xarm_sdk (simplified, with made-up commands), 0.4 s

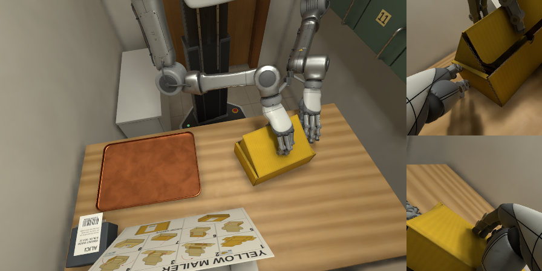R 531 51 111, 8 0 -100, 100 5 8, 91, tips 10 -3 134, 24 104 136, 6 106 135, -11 100 131. L 455 207 36, 6 -17 -98, -95 30 -11, 41, tips 30 -104 101, 29 -158 100, 5 -166 110, -19 -156 105. Base. Camera 807 -281 751, -52 11 -85, 32 94 -7
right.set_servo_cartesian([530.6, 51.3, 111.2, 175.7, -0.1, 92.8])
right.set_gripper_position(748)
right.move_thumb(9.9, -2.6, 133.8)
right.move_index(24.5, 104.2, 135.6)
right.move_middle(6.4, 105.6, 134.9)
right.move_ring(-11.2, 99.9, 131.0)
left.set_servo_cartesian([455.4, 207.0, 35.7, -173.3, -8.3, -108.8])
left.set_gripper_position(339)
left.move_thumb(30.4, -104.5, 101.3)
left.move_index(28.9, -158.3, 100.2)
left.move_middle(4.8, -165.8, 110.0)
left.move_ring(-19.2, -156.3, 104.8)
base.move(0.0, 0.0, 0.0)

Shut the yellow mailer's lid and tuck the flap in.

right.set_servo_cartesian([499.2, 42.1, 100.7, 176.2, -0.1, 93.2])
right.set_gripper_position(651)
right.move_thumb(10.1, 6.0, 135.2)
right.move_index(24.5, 99.6, 136.4)
right.move_middle(6.4, 100.6, 135.7)
right.move_ring(-11.3, 99.1, 131.1)
left.set_servo_cartesian([453.4, 207.2, 31.1, -175.2, -8.0, -109.1])
left.set_gripper_position(211)
left.move_thumb(30.1, -104.2, 101.8)
left.move_index(30.2, -142.2, 116.4)
left.move_middle(4.8, -165.3, 110.0)
left.move_ring(-19.1, -156.8, 105.0)
base.move(0.0, -0.1, 0.0)
